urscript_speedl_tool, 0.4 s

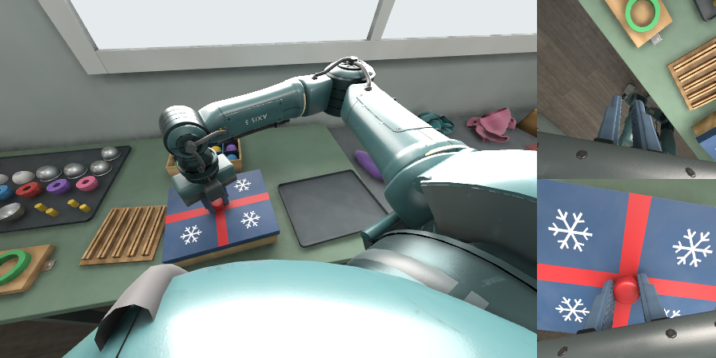R -123 362 246, 2 100 6, 80 -5 59, 29. L -498 237 31, 0 100 0, 66 0 75, 15. Base. Head -29 48. Camera 461, 0 74 67, 100 0 0

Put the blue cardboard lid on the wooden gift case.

speedl(in_tool([0.005, 0.012, 0.027, 0.07, -0.04, 0.00]), a=5) # right
rq_move(214) # right
speedl(in_tool([0.000, 0.000, 0.000, 0.00, 0.00, 0.00]), a=5) # left
rq_move(221) # left
set_base([0.000, 0.000, 0.000])
set_head([0.00, 0.00])
